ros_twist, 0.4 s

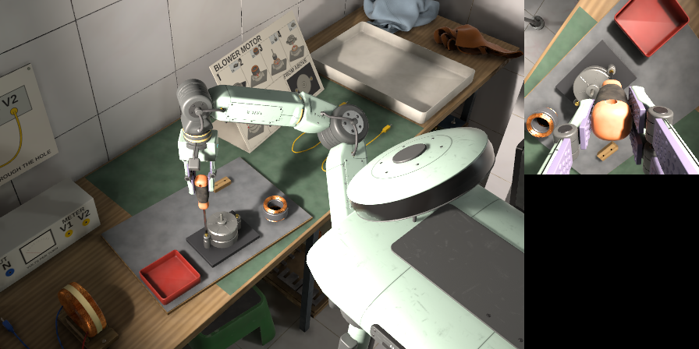R 632 110 1111, -1 1 -100, 69 72 0, 31. Base. Camera -247 676 2148, 54 -47 -70, -65 -76 0

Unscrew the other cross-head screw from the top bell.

twist: {linear: {x: -0.005, y: 0.001, z: 0.002}, angular: {x: 0.00, y: 0.00, z: -2.19}}
gripper: {position: 0.022}
cmd_vel: {linear: {x: 0.000, y: 0.000}, angular: {z: 0.000}}
